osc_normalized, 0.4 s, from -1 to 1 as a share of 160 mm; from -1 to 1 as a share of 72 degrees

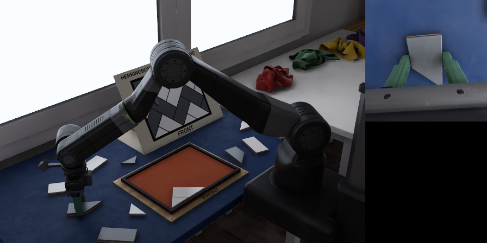R 489 496 19, 0 0 -100, 78 -63 0, 52. Base. Camera -539 1053 903, 63 -61 -47, -70 -72 -1

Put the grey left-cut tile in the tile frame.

[-0.003, -0.005, 0.029, 0.000, 0.000, 0.000, 0.20, 0.000, 0.000, 0.000]
